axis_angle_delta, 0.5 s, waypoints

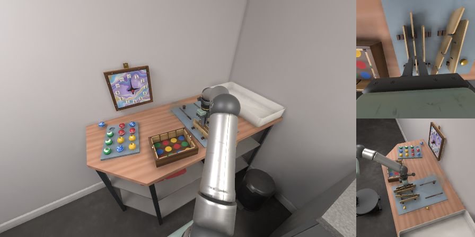R 567 -390 87, 0 0 -100, 1 -100 0, 14. Camera 8 109 704, 69 -37 -62, -47 -88 0

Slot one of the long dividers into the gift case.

position: -0.1 0.1 -3.9; rotation: 0.07 0.08 0.99 0.5
